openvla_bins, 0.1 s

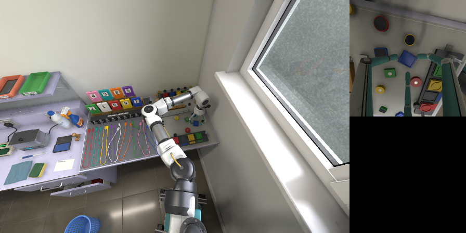R 184 43 1125, 0 55 83, -12 83 -55, 63, tips 0 -38 200, 33 19 200, -33 19 199. Base. Head -84 56. Camera 997, 0 -55 -83

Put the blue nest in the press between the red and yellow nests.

128 131 132 128 128 128 92 128 128 128 128 128 128 128 128 128 128 128 128 128 128
